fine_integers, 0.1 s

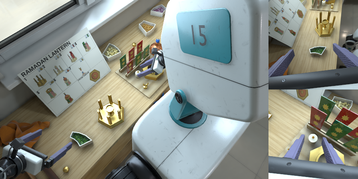R 466 -240 76, 55 33 -76, 52 -85 0, 57. L 384 330 243, 28 -61 -74, -91 -41 0, 128. Base. Camera 18 248 978, 37 -35 -86, -69 -72 0
46640,-23951,7612,-26849,-7535,-9852,5685,38438,32977,24318,21999,-14160,8483,12800,0,0,0

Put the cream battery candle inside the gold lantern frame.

47691,-23291,5216,-26870,-7566,-9793,5685,38434,32989,24320,22000,-14162,8479,12800,-29,8,-3
